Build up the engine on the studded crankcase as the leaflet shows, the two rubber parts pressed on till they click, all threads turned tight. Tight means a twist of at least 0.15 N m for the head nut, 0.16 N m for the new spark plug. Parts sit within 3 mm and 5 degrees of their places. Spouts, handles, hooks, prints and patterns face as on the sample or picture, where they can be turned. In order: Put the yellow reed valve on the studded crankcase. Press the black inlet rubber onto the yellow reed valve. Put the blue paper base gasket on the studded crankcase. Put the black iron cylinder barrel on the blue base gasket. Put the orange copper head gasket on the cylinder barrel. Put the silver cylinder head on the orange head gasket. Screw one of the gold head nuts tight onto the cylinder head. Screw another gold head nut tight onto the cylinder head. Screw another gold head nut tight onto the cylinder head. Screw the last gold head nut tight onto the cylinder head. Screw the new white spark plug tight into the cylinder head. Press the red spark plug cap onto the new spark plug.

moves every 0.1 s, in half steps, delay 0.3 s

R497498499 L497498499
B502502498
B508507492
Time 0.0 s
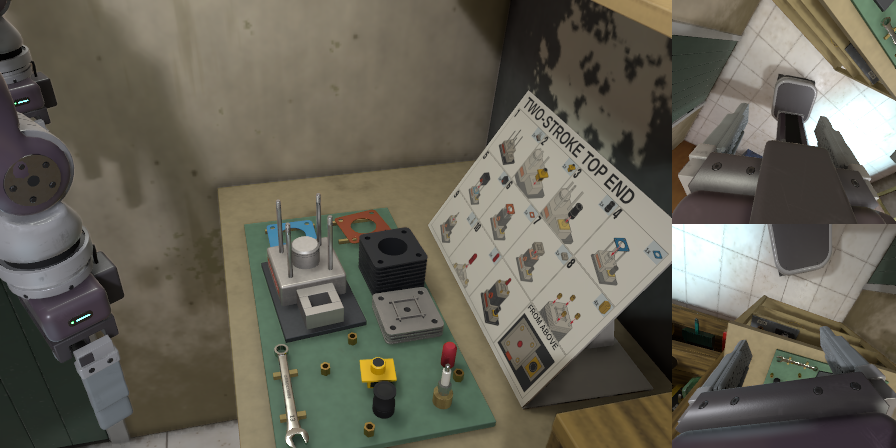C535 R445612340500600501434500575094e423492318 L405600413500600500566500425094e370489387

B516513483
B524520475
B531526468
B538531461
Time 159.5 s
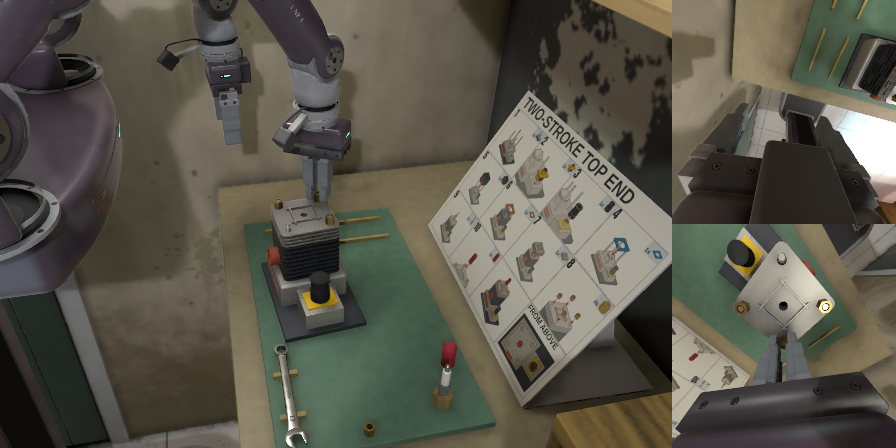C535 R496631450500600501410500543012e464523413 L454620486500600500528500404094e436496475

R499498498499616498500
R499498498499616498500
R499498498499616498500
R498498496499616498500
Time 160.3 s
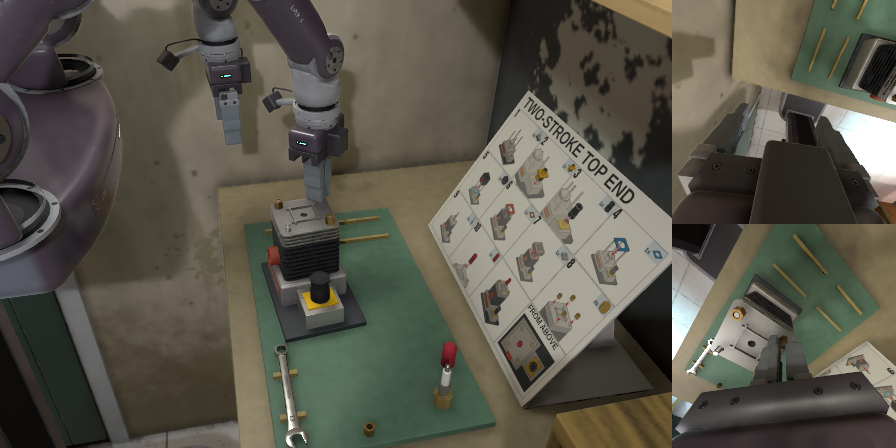C535 R496631450500600500555500584012e464523414 L454620487500600500528500404094e436496475

R499498498500616500500
R499498498499602498500
R499498498499580498500
R499498498499552498500
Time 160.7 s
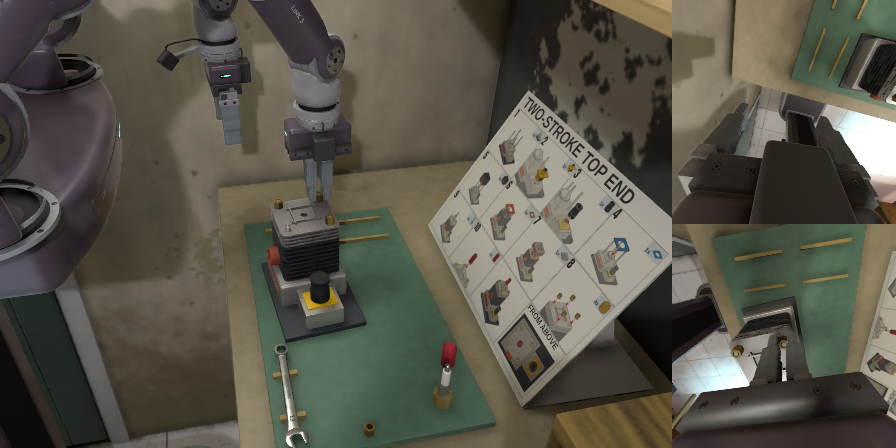C535 R496631450500600500599500514012e464524414 L454620486500600500528500404094e436496475

hold
hold
R498498496499500498500
hold
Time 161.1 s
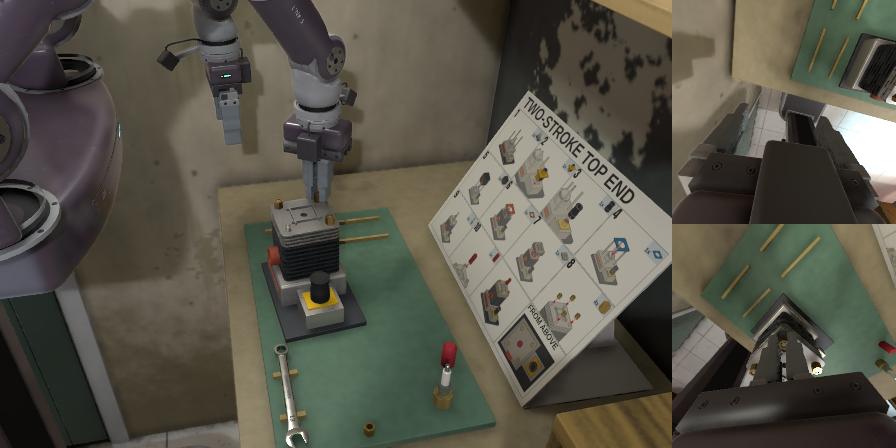C535 R496631450500600500593500463012e464524413 L454620486500600500528500404094e436496475

hold
R498498496499500498510
R499498498500500500509
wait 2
R497498497499480498500
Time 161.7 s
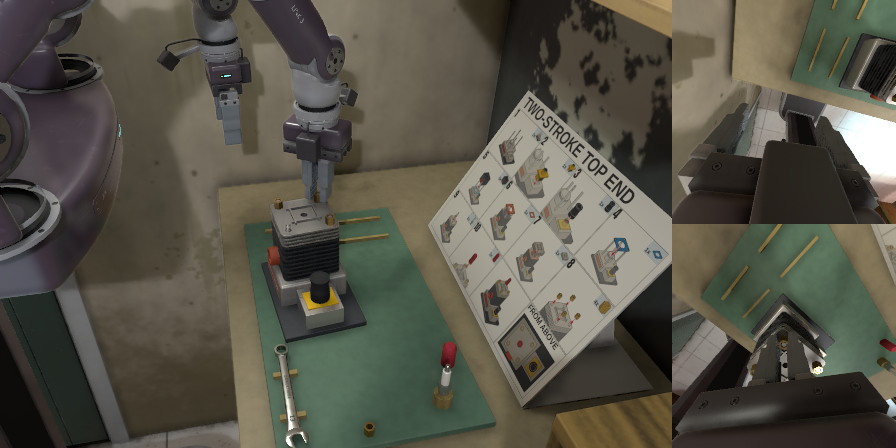C535 R496631450500600500593500463022e464523413 L454620487500600500528500404094e436496475

R497498497499446498500
R498498496500416500500
R499498498500396500500
R499498498500386500500
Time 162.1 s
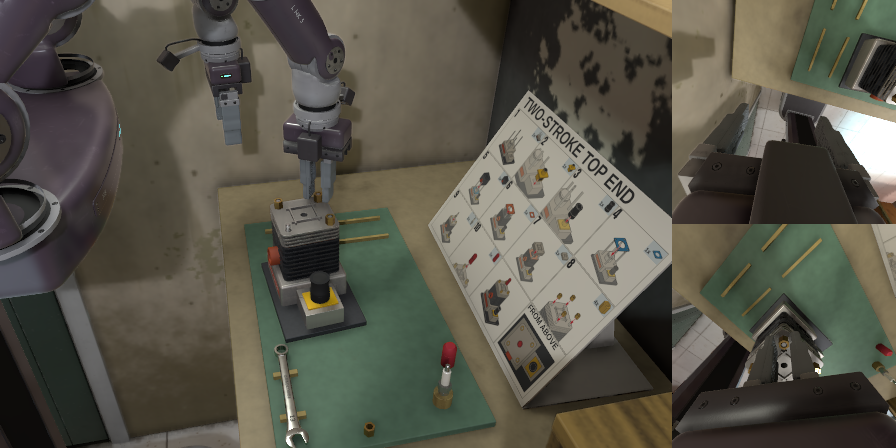C535 R496631450500600500596500473021e464524413 L454620487500600500528500404094e436496475

R499498498500382500500
R498498496500382500500
R498498496500382500500
R497498499500382500500
